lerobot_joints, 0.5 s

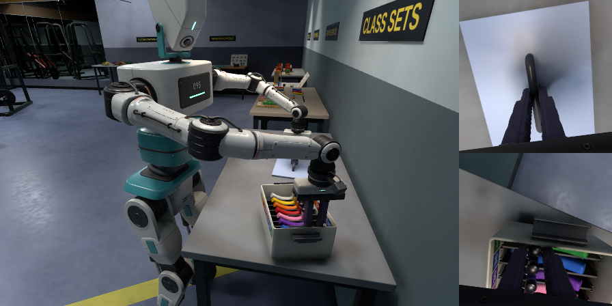R joints 81 15 -94 54 -93 80 -76, 592 -125 93, 1 0 -100, -90 -44 -1, 23. L joints 69 70 -92 89 83 -68 118, 434 444 35, 0 0 -100, 99 11 0, 12. Torso joints 388. Base. Camera 616 -768 606, -38 83 -40, 91 41 -1
{"right_j1.pos": 81.4, "right_j2.pos": 14.5, "right_j3.pos": -94.1, "right_j4.pos": 53.9, "right_j5.pos": -93.3, "right_j6.pos": 79.8, "right_j7.pos": -76.0, "right_grip.pos": 18, "left_j1.pos": 69.3, "left_j2.pos": 69.8, "left_j3.pos": -92.3, "left_j4.pos": 89.4, "left_j5.pos": 82.6, "left_j6.pos": -68.1, "left_j7.pos": 117.6, "left_grip.pos": 10, "t1.pos": 388.0, "forward.pos": 0.0, "left.pos": 0.0, "turn_left.pos": 0.0}

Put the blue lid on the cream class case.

{"right_j1.pos": 82.2, "right_j2.pos": 15.2, "right_j3.pos": -93.8, "right_j4.pos": 55.2, "right_j5.pos": -93.0, "right_j6.pos": 80.5, "right_j7.pos": -75.4, "right_grip.pos": 27, "left_j1.pos": 70.0, "left_j2.pos": 70.5, "left_j3.pos": -91.8, "left_j4.pos": 90.5, "left_j5.pos": 82.7, "left_j6.pos": -69.3, "left_j7.pos": 117.9, "left_grip.pos": 0, "t1.pos": 388.0, "forward.pos": 0.0, "left.pos": 0.0, "turn_left.pos": 0.0}
